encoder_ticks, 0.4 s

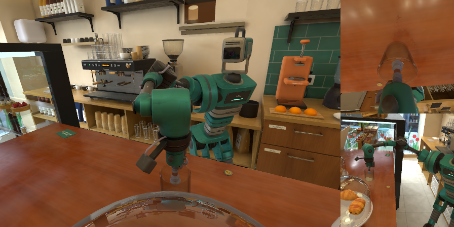R joints -23 128 20 52 -51 84 -158, 480 -476 55, 0 0 -100, -64 -77 0, 0. Torso joints 426. Camera 783 -589 345, -88 31 -35, 33 94 -2
1790,3503,2280,2644,1470,3005,247,0,426

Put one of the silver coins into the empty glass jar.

1766,3490,2278,2664,1469,2966,253,0,426
